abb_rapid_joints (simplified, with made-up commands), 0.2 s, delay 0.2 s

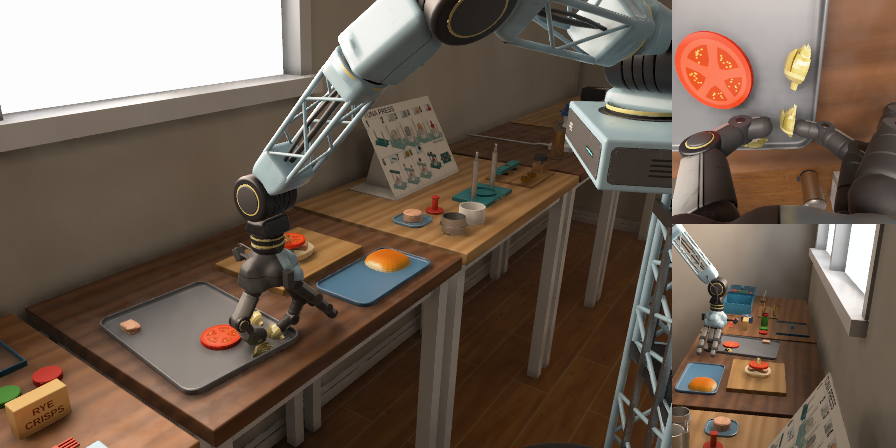R joints -50 74 -41 93 69 42 99, 702 244 13, 0 0 -100, -58 -81 0, 26, tips 0 -27 158, 30 125 157, 0 23 159, -30 123 158. Torso joints 733. Base. Camera 379 1153 606, 20 -91 -36, -98 -21 0
MoveAbsJ [-49.5,73.8,-40.7,93.1,68.7,42.0,99.2], v10, fine, tool0;
g_MoveTo 25.8;
Set_thumb [0.0,-26.5,158.0];
Set_index [30.3,124.7,157.0];
Set_middle [0.0,22.6,159.2];
Set_ring [-30.3,123.4,158.1];
Set_torso [733.3];
Set_base [0.0,0.0,0.0];

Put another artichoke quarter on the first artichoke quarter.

MoveAbsJ [-49.3,74.1,-40.4,92.3,68.8,42.0,99.5], v20, fine, tool0;
g_MoveTo 14.7;
Set_thumb [0.0,-21.1,158.0];
Set_index [30.3,125.0,157.1];
Set_middle [0.0,16.5,160.7];
Set_ring [-30.3,125.1,157.3];
Set_base [-0.1,0.0,0.0];
